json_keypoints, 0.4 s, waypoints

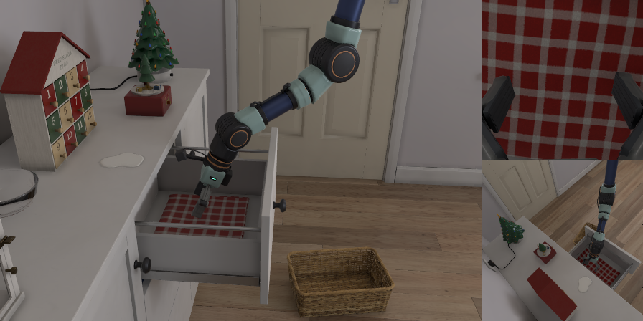R 404 165 631, 42 5 -91, 13 -99 0, 96. Base. Camera 174 1260 1329, 9 -89 -45, -100 -10 0
{"arm": {"points": [353.7, 158.8, 739.6, 396.3, 222.7, 630.6, 411.5, 107.7, 630.9]}, "base": [0.0, 0.0, 0.000]}

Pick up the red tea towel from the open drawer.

{"arm": {"points": [356.1, 158.4, 704.3, 398.6, 222.6, 595.5, 414.1, 107.6, 595.6]}, "base": [0.0, 0.7, 0.000]}
